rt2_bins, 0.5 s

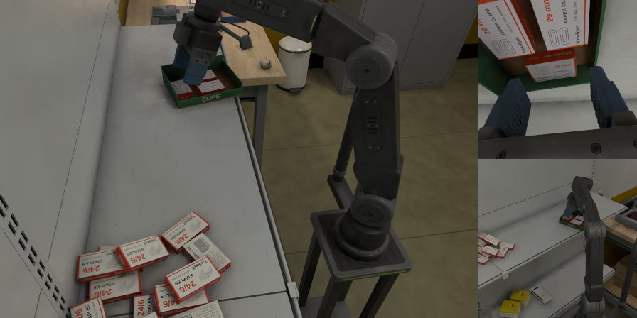R 373 -244 61, 36 10 -93, -25 97 0, 63. Camera 390 489 474, -13 -72 -68, -99 16 2

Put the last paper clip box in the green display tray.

0 61 148 152 128 128 128 0
